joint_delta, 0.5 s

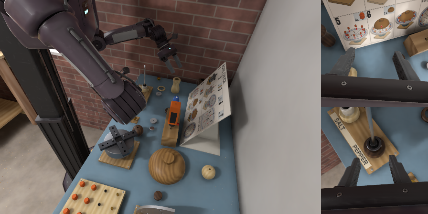R joints 43 21 -125 108 30 -61 59, 254 78 95, 47 39 -79, 64 -77 0, 50. L joints -2 9 11 107 -70 -46 27, 505 160 216, 52 -45 -72, -65 -76 0, 69. Torso joints 946. Base. Camera 294 -651 680, 13 73 -67, 99 -11 8

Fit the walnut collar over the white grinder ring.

R501501500501500500500500 L574578382355470605413500 B500500500
